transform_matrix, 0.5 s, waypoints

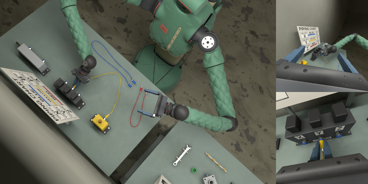R 817 -251 58, 68 -4 -73, -6 -100 0, 13. L 696 171 380, 36 -93 -7, -93 -36 -3, 110. Camera 1049 239 1634, -28 -9 -95, -62 77 11
right matrix: 0.731 -0.055 0.680 0.817 -0.037 -0.998 -0.041 -0.251 0.681 0.005 -0.732 0.058; gripper: 0.013
left matrix: -0.003 -0.932 0.362 0.696 -0.077 -0.361 -0.930 0.171 0.997 -0.030 -0.071 0.380; gripper: 0.110

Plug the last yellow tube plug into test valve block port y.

right matrix: 0.727 -0.055 0.685 0.822 -0.038 -0.998 -0.039 -0.251 0.686 0.002 -0.728 0.058; gripper: 0.000
left matrix: -0.003 -0.932 0.361 0.695 -0.079 -0.360 -0.930 0.171 0.997 -0.031 -0.072 0.380
